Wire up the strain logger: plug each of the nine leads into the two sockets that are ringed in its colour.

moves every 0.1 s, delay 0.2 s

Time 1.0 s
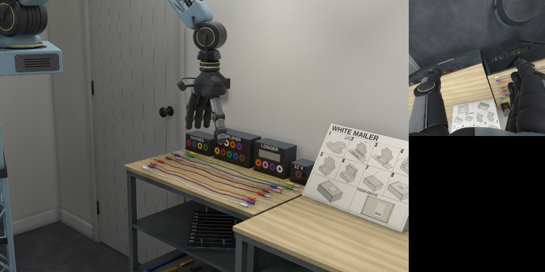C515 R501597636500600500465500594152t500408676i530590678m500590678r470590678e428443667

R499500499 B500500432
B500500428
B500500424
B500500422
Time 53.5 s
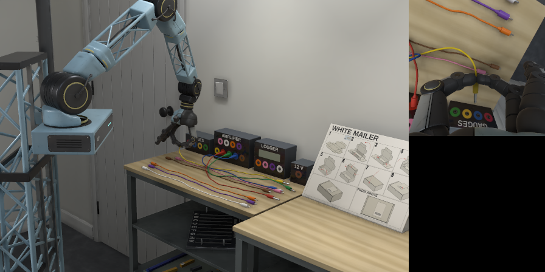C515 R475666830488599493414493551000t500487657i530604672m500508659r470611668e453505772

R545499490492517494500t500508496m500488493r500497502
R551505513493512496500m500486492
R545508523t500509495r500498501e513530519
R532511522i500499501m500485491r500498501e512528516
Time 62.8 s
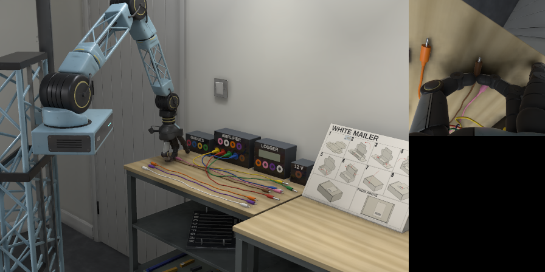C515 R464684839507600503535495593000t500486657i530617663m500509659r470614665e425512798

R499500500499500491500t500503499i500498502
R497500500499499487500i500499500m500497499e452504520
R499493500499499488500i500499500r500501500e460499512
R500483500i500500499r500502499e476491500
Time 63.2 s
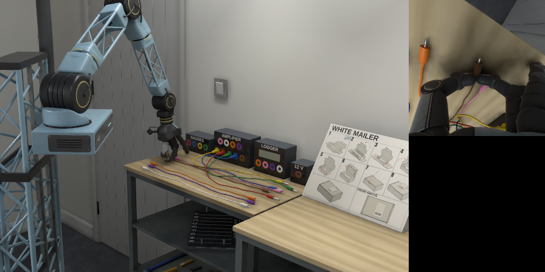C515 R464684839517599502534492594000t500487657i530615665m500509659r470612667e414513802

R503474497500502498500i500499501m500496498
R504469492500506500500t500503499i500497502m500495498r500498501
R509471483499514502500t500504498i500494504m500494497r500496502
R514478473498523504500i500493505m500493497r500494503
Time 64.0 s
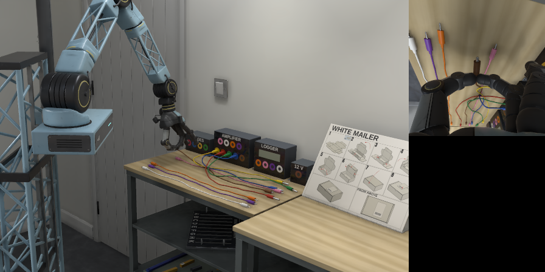C515 R472667825515599492571495570000t500487658i530607670m500508660r470607670e411501794

R526492466501534505500i500501499m500489494r500501500
R526495468501534505500m500488493
R528498469502534505500t500508496e525503492
R529498471503534504500t500509495m500487492e526503491
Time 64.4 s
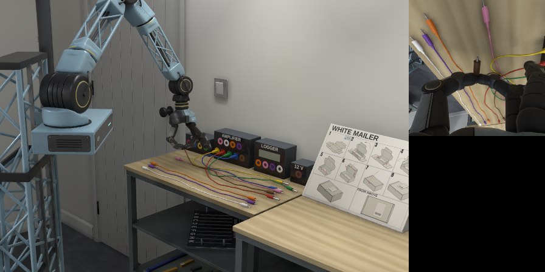C515 R482663810502599489596501527000t500488658i530607670m500508660r470607670e421499789

R530498474503534503500
R531498476504534503500i500499501m500485491r500498501
R532500481505534503500t500510494i500498502m500484490
R534502485505534502500
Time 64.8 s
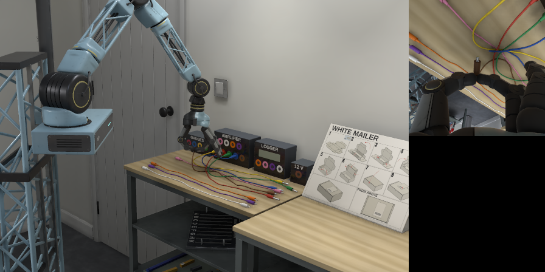C515 R494662799493600495597506476000t500488658i530607670m500508660r470607670e432501784

R536503491505533501500t500511493i500497502m500483489r500498501
R540504496504531500500i500498501m500482488r500497501
R543505505503523500500e521520503
R542507512502512500500t500512492i500498501m500481487r500497501e520525507
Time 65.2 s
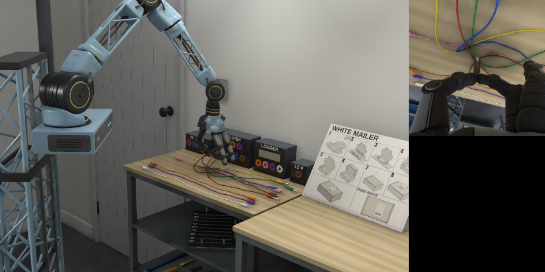C515 R510663795491599506574511434000t500488658i530604672m500508660r470604672e443505781

R534511516i500497501m500480487r500498501e518525508
R524516514t500513492i500496502m500480486r500497502e515523507
R514518511i500495502m500479486r500496502e511520507
R508517508t500514491i500496502m500478485
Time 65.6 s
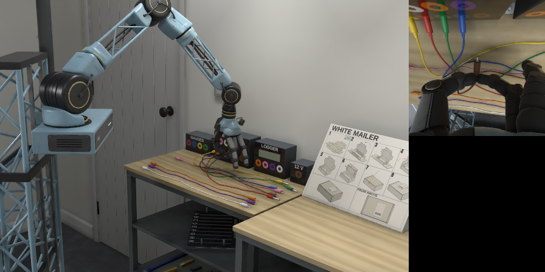C515 R525668800491599509567512426000t500488658i530601673m500508660r470601673e451516784

R505512505t500513492i500496502m500479486r500497502
R503506502t500510494i500495502m500484490r500495502
R501502501t500507496i500495502m500488493r500495502
Ri500497501
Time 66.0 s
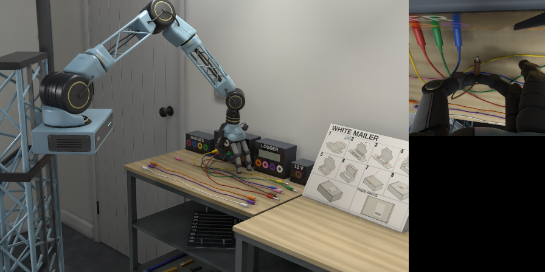C515 R527674803491599509567512427000t500488658i530596675m500509660r470597675e454521786

Rr500500501
hold
hold
R506503507
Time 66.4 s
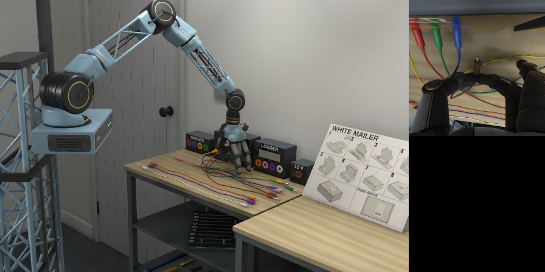C515 R527674803492599509567512427000t500488658i530593676m500508660r470595677e454521786

R513506514
R515507517
R514506515
R510503510
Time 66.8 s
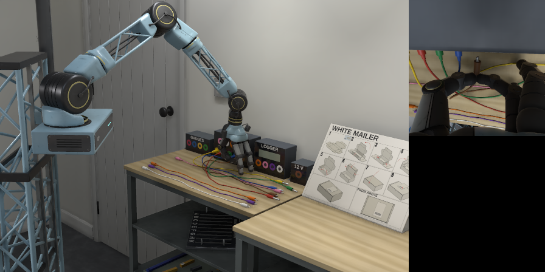C515 R532676808492599509567512427000t500488658i530593676m500508660r470594677e456526788

R507501506
R506500506t500509494i500501500m500486491r500500499
R506500506t500510494m500483490
R505500506t500512493m500481488
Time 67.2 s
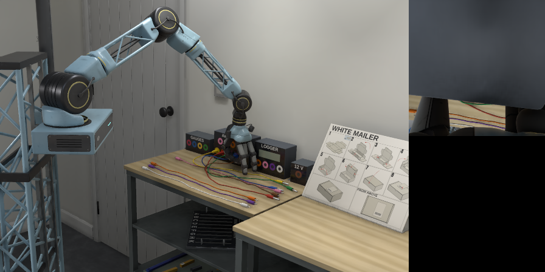C515 R535676811491599509567512427000t500488658i530594676m500509660r470594677e457529788

Rt500513492m500479486
R503501504500501499500t500515490m500477483
R503501504t500516489m500475482
R502501503
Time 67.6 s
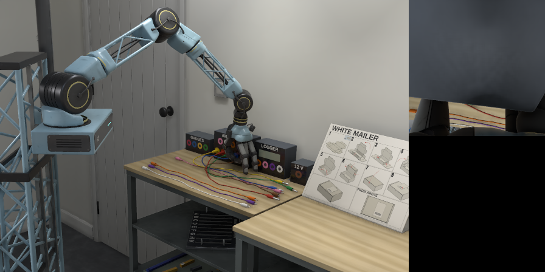C515 R535676811491599509567513427000t500488658i530595676m500509661r470594676e458530788

R498501499
R493500494
R487497487
R483494482t500514490m500477484
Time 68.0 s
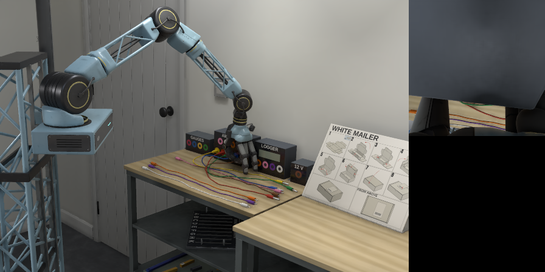C515 R534676810492599510567513427000t500488658i530595676m500509661r470594676e457528788

R485493483t500511493i500497501m500482489r500498501e492485497
R488495487t500508495m500487492r500497502
R493497493i500498501r500498501
R497498496i500501500r500500501
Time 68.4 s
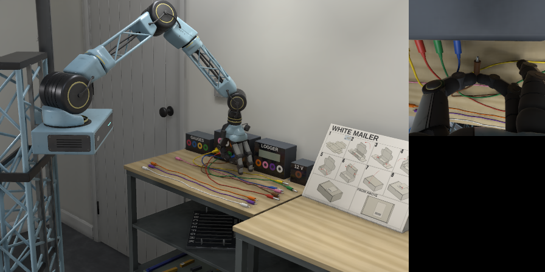C515 R528674804492599509567512427000t500488658i530593677m500508661r470593677e454522786

Rr500501499
hold
hold
R506503506
R512507513
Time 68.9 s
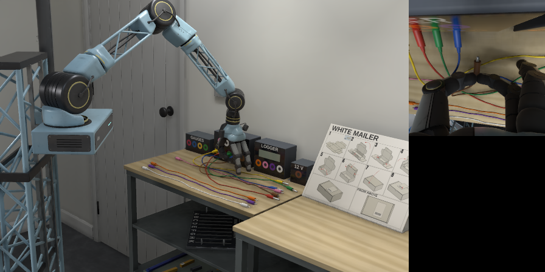C515 R527674803492599509567512427000t500488658i530594677m500508661r470593677e454521786

R515509516
R514507515
R510503510
R507501507
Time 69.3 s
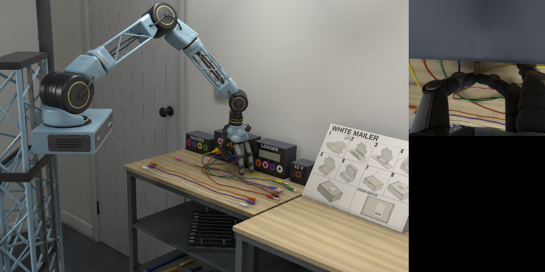C515 R532676808492599509567512427000t500488658i530594677m500508661r470593676e457528788

R506500506t500510494i500501499m500485491r500501500
R506499507t500511493m500483489
R504501506t500512492m500481487
R503501505t500514491m500478485
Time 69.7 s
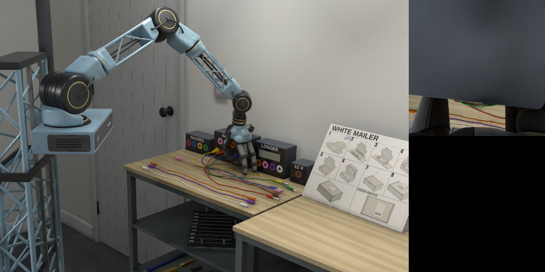C515 R535676810492599509567512427000t500488658i530594677m500508661r470594676e458529788

Rt500515490m500476483
Rt500516489m500475482
Rt500515490m500477484
R503500503499501497500t500513492m500480487
R504498503499501496500t500511493m500482489
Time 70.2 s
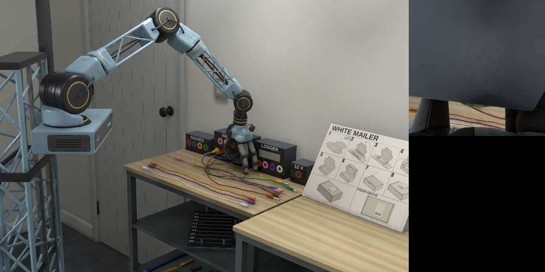C515 R535676811491599510567513427000t500489659i530595676m500509661r470594676e458530788

R504496502499502495500t500510494m500484490
R505495502499502495500m500485491
R508495506499501496500t500509494m500486491
R511495510t500509494
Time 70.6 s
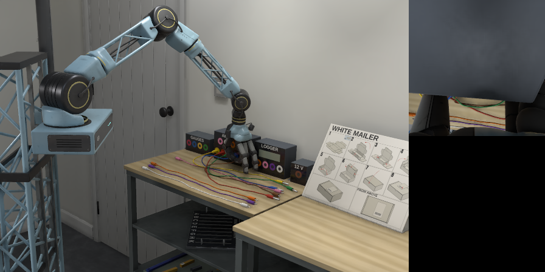C515 R536676811497600509566509426000t500488659i530595676m500509661r470594676e455528789

R512495512m500487492
R512496512t500509494
R513496513
R513496513
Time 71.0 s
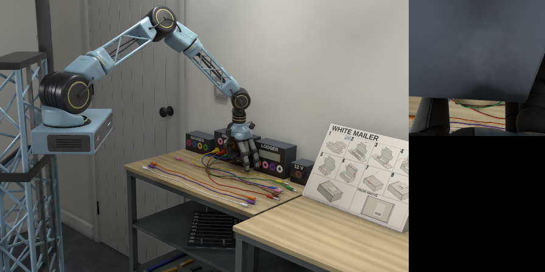C515 R537675812497600507566507425000t500488659i530595676m500509662r470594676e455529790

R509497509
R504498504
R500499500t500508495
R497500497m500488493e496497501
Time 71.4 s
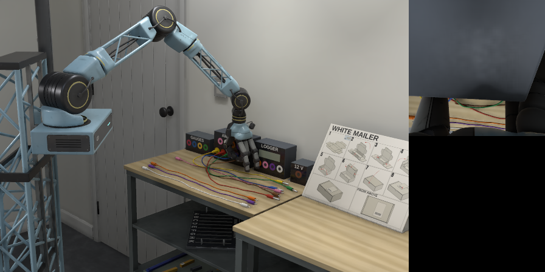C515 R537675812498600508566507425000t500488659i530595676m500509662r470594676e455528790

R496500496
hold
hold
hold
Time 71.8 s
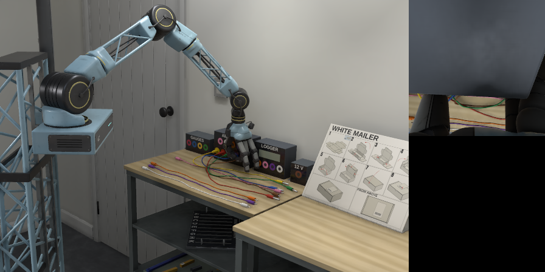C515 R537675812499600508567507426000t500488660i530595676m500509662r470594676e454527790

R499500498r500501500
Rt500504496i500508497m500493495r500508496
R499500498t500497498i500520489m500503497r500520489
R499498498t500492498i500522487m500509498r500522487
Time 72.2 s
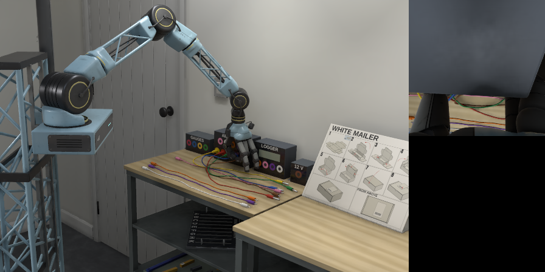C515 R537675811498600508567507426000t500488659i530596675m500509662r470596676e454528790

R498490497t500491499i500518488m500510499
R496482497500501500500i500514489r500513490
R485478496500504500500t500497500
R473479496499508500500t500501500m500499500r500506495
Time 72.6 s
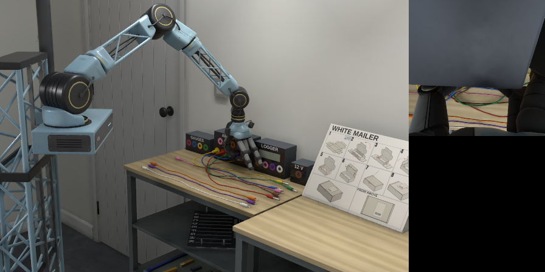C515 R536671810498600508566507425014t500480658i530621660m500517660r470619662e452524789

R459485498498514499500
R450491500497520499500e455480515
R445495500497524500500e451484518
R445495499497525500500
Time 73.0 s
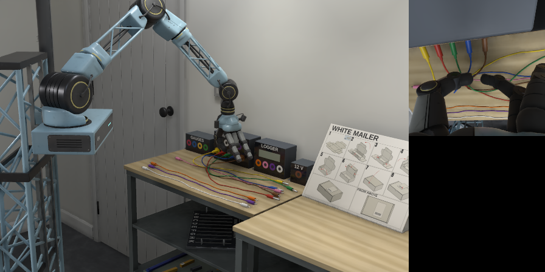C515 R520665810501600506550505414013t500481658i530623659m500517660r470624658e439514792

R445496499497525500500
R445497500496524500500
R444498500496524501500e449495514
R445499500497524501500e449497513
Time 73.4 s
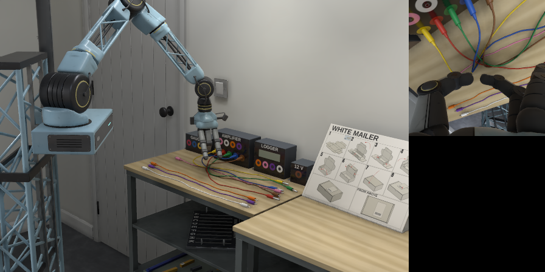C515 R497663809503600502516502401012t500481658i530623659m500517659r470624658e418508797

R445500499497525502500
R445501499497525502500
R446502500497524502500
R446502500497523502500e455501504
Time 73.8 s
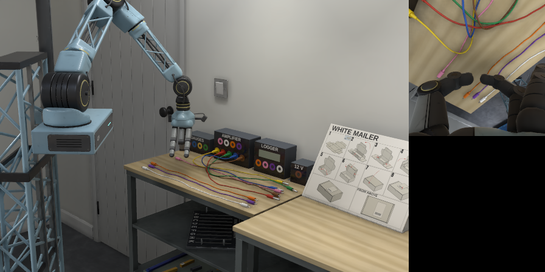C515 R473663809501600498479498402012t500481658i530623659m500517659r470624658e398506802

R449502500498521502500e458502503
R454502499498518502500
R466502499498511502500
R479502499499505501500
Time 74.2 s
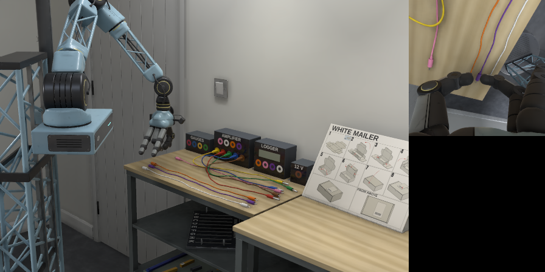C515 R452664809497600495449494414012t500481658i530623659m500517659r470624658e380506802

R489501500
R495500500
hold
hold
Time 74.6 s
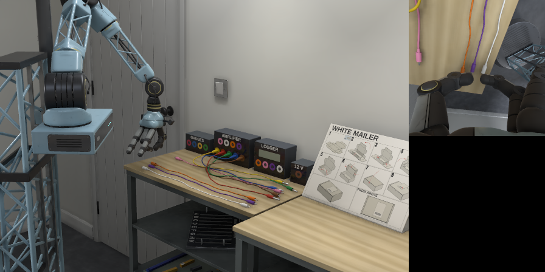C515 R445664809497600494446493416012t500481658i530623659m500517659r470624658e376505802

R500500500
hold
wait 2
R501507499500504500500
R502516499500509500500
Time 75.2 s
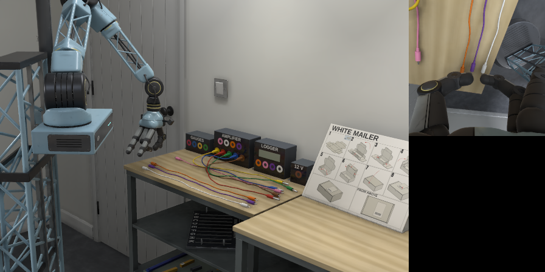C515 R445664809496600494446493416012t500481658i530623659m500517659r470624658e376505802

R503526499500513500500
R503531499500514500500e512524517
R502532498500510500500e512525516
R500529498501505500500e511521513
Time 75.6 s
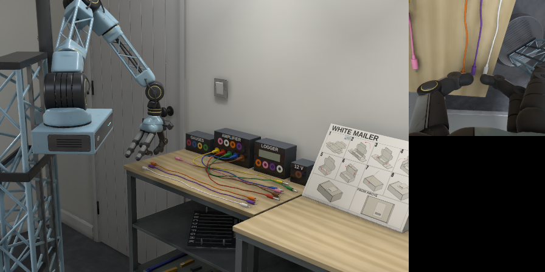C515 R446672809495600494435493425012t500481658i530623659m500517659r470624658e379513807

R500521499e510514508
R500514499t500501500m500499500
R500506500499500500500t500505500m500496500
R500502500498500499500
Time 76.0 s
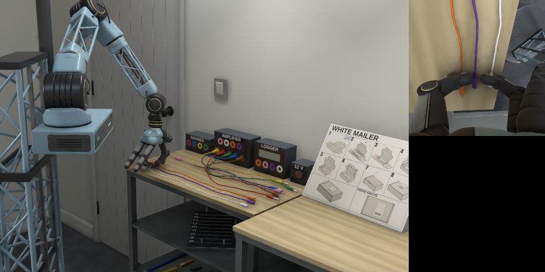C515 R446683809495600495429493430012t500481658i530623659m500517659r470624658e383520812

Rm500497501
R499500500498500498500t500504500m500496501
Rt500504500m500496500
R499500500498500499500t500504500m500495500
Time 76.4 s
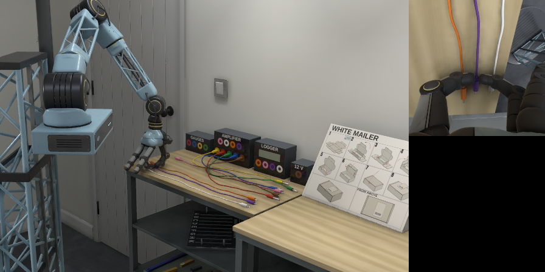C515 R447684809496600493429492430004t500485658i530623659m500513660r470624658e381522812

Rt500502499i500502498m500495498
Rt500502498i500500499m500494497r500499501
Rt500503498i500499501r500498502
Rr500497502
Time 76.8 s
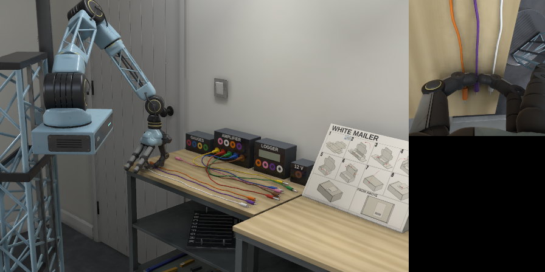C515 R446684809497600491429492430000t500487658i530622659m500510661r470624658e379523813

Ri500501499r500497502
R500501500495500497500e486509504
R499501501487500493500r500497503e468519507
R498495502487500492500i500498501r500497503e469512503
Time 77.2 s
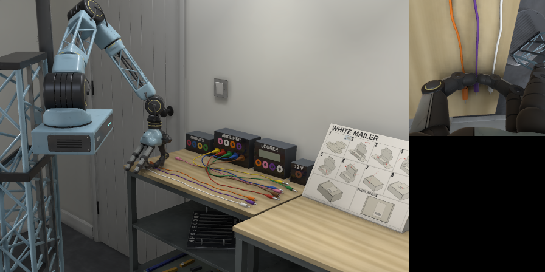C515 R446684809498599490429491430000t500488657i530620661m500509660r470620661e377524813

R499485501493500495500i500496503m500494497r500496503e483495496
R502475498498498499500t500503498i500495504r500499500e498477488
R503470495500493500500t500504498i500493505m500493496r500499501e507466482
R505474493500484500500i500492506m500492496r500493505e510465480
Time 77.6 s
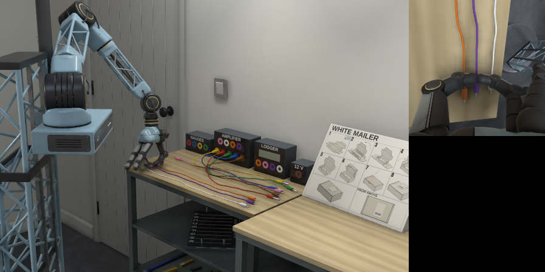C515 R446680809506597477428488431000t500488657i530618663m500509660r470616664e370522812

R507483490500474500500t500505497i500493505m500491495e513469482
R509490488501467501500i500494504r500495503e518472482
R509492488501465501500t500506496i500497502m500490494r500497502e524472481
R509492488501465501500m500489494r500497502e530471478
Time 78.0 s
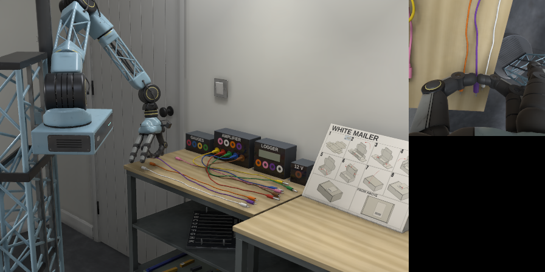C515 R449671806511597480451488414000t500488657i530610669m500509660r470611668e376508804

R510492489501465501500t500507496i500499500m500488493r500496502e536471476
R511493490500465501500r500498501e540474475
R511493491500467501500t500508495m500487492r500499500
R511494492501468501500m500486492
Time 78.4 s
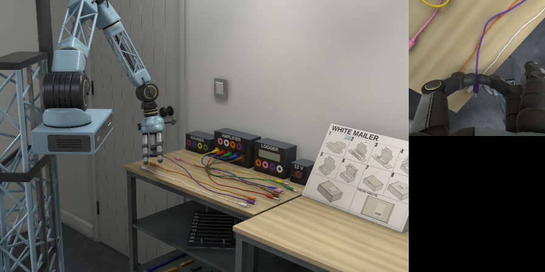C515 R453668801518598489501489401000t500488657i530607670m500509660r470607670e391496794

R512494492501469501500t500509495i500499501m500486491r500499501
R512494492500470502500
R512494493500470502500t500510494i500498501m500484490r500498501e537487473
R512494494500470502500i500497501m500483490r500497501
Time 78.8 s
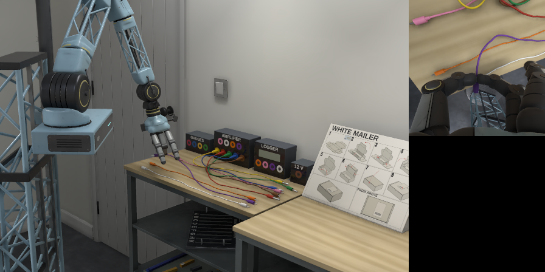C515 R458665798520598499547490412000t500488657i530606670m500509660r470606670e408489782

R514494493500468501500
R516494493500468501500t500511493i500498501m500482488r500498501
R514495494500469502500e535494470
R515495496500468502500t500513492i500497502m500480487r500497502
